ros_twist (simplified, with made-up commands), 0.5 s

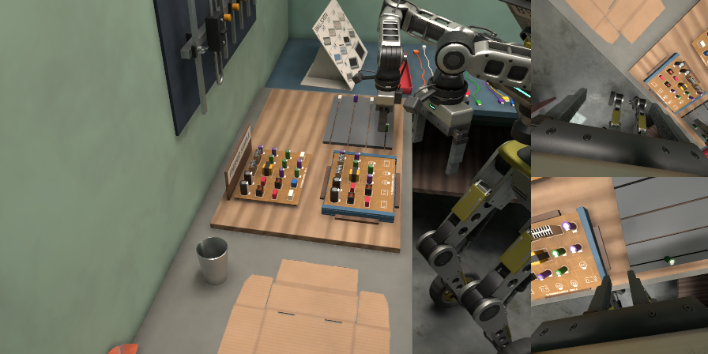R 351 -230 121, 1 1 -100, -52 -86 -1, 29. L 490 191 326, 0 0 -100, 0 -100 0, 110. Base. Camera 1054 882 905, -23 -76 -60, -95 32 -3

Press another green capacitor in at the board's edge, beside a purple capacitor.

right_twist: {linear: {x: -0.126, y: -0.155, z: -0.034}, angular: {x: 0.00, y: 0.00, z: 0.00}}
right_gripper: {position: 0.029}
left_twist: {linear: {x: 0.000, y: 0.000, z: 0.000}, angular: {x: 0.00, y: 0.00, z: 0.00}}
left_gripper: {position: 0.110}
cmd_vel: {linear: {x: 0.000, y: 0.000}, angular: {z: 0.000}}
